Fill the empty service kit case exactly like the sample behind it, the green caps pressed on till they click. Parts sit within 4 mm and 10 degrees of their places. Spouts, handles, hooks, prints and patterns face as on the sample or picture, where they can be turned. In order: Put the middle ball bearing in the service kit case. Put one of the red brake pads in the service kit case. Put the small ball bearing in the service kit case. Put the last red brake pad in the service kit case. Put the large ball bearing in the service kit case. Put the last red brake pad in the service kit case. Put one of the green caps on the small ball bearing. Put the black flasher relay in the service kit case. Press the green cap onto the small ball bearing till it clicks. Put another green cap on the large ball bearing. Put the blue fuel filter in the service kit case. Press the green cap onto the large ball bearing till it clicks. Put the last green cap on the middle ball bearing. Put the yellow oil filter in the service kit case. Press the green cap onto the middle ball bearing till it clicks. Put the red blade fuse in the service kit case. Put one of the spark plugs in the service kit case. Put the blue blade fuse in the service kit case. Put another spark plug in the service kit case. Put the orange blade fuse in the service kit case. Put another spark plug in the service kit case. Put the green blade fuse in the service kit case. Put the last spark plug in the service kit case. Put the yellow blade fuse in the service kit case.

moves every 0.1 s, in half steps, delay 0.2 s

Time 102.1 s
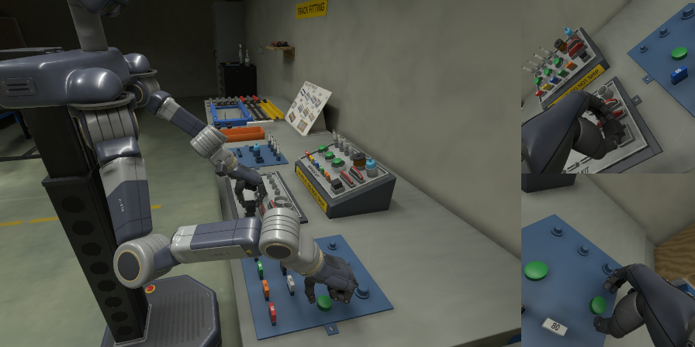C528 R534628348500600500598500522049t515515624i524578625m506579626r490540566l478539560e438605352 L490621425500600500403500478023t515472624i524434625m506434625r490458556l478458551e451593494

R498502502 L498502502
R495508503498500500500 L496508501
R495512503 L495516503502500500500
R498512502e497498497 L495522503
R498512502 L498522502
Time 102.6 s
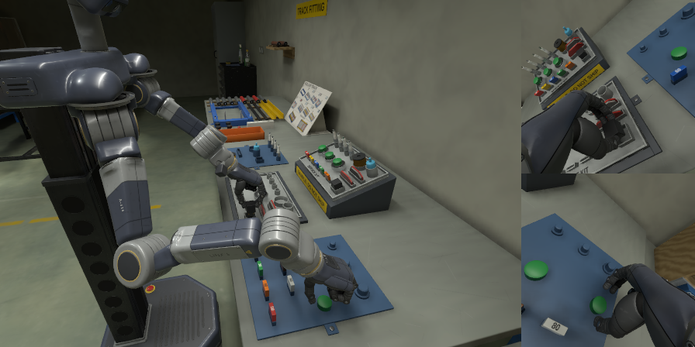C528 R534630348500600500598500522049t515515624i524578625m506579626r490540566l478539560e438606353 L490622425500600500403500478023t516473624i524435625m507435625r490457555l478458551e450594494

R498510502500500500500 L498518500
R498510502 L498514502
R498506502 L498510502
hold
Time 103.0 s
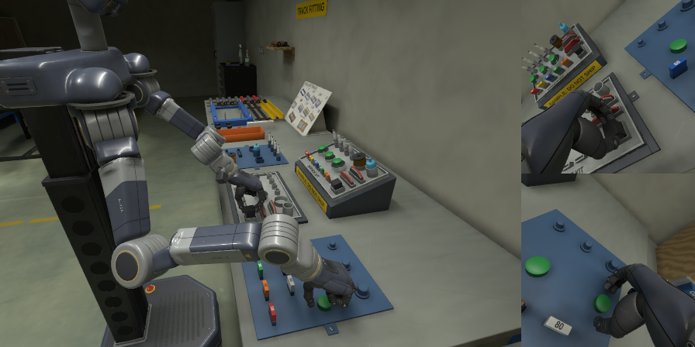C528 R534633348500600500598500522049t515515624i524578625m506579626r490540566l478539560e437606353 L490626425500600501402500478023t516473624i524435625m507435625r490457555l478458551e449595494

hold
hold
hold
R498500502t500505500i500495500m500494500 L498500502t500490498i499505499m499504499
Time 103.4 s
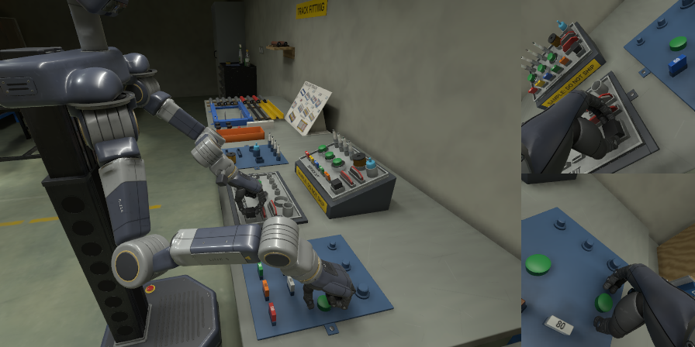C528 R534634348500600500598500522049t515515624i524578625m506579626r490540566l478539560e437606353 L490628425500600501403500478023t516473624i524435625m507435625r490457555l478458551e449596494

L498502502t500499500i500501500m500501500
R498500502t500505500i500495500m500494500 Lt500501500i500499500m500499500
Rt500504500i500495500m500494500 Lt500502500i500497500m500497500
Rt500504500i500495500m500494500 Lt500502500m500497500
Rt500504500i500495500m500494500
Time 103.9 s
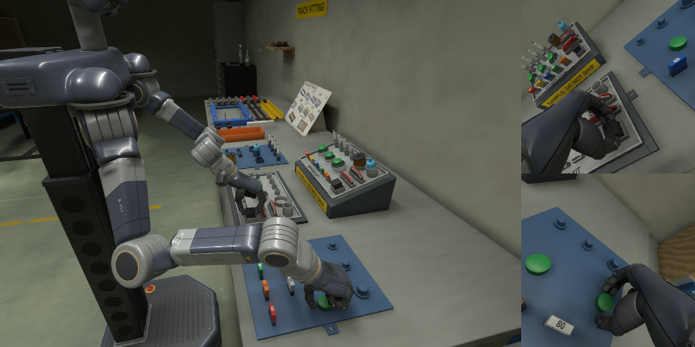C528 R534634348500600500598500522038t515520624i524573625m506572626r490540566l478539560e437606353 L490628425500600500403500478026t516475625i524434625m507434625r490457555l478458551e449596494

Rt500504500i500494500m500494500
Rt500505500i500494500m500494500
Rt499500500i500494500m500499500 Lm501498500
Rt500505499i499498499m500498499r500500499
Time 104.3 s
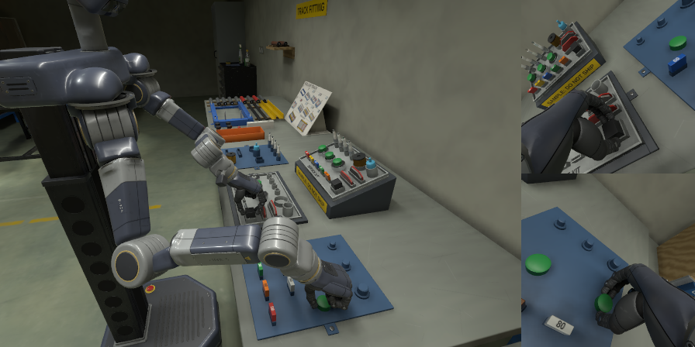C528 R534634348500600500598500522027t515523625i524565626m506565626r490540566l478539560e437606353 L490628425500600501403500478029t515476625i524431625m507432625r490457555l478458551e449596494

Rt501513497i499496498m500495497r500500497l501501498
Rt502518496i499495498m500493497
Rt502513497i499495499m500494498r500500497l501500497
Rt501513497i499494499m500493498r500500497l500500497 Lm500497501
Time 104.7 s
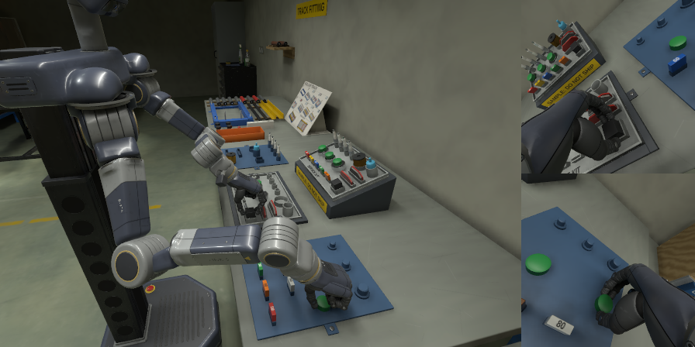C528 R534634348500600500598500522025t515525624i524565625m506564625r490540564l479540558e437606353 L490628425500600501403500478030t515476625i524431625m507432624r490457555l478458551e449596494

Ri499493498r500500497
R500494502t501513497m499492497r500500497l500500498 L500492502t500505500i500495500m499491501r500501502l500501501
R500482502t501514497r500500497l501501498 L500476502i500494500m499490500r500502504l500502503
R496466509l501501498 L497458512m499490500r500502507l501502506e515484505
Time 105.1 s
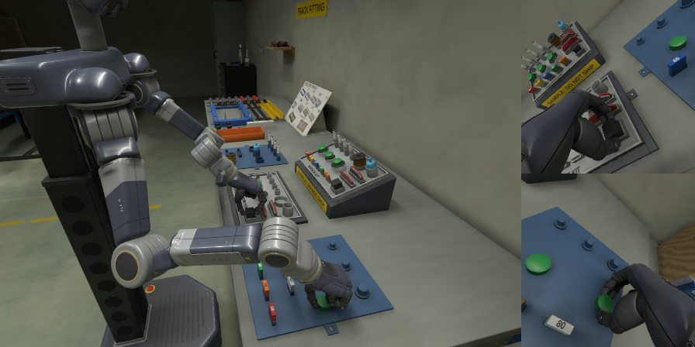C528 R534634348500600500598500522024t515525624i524564625m506564626r490540561l479540555e437606353 L490628425500600501403500478032t515477625i524430625m507431625r490457556l478458551e449596494

R487454530t501515496r500501497l500501498 L498442538m499497500l501501503e515484526
R480450555i499493498l500500498 L499438567m500502500l500500502e506490546
R473458578l500501498 L499450590r500500502l500500502e494500566
R468470589t501516496i498492498m500492497r499501499l500501499 L500468604r500500502e482508580
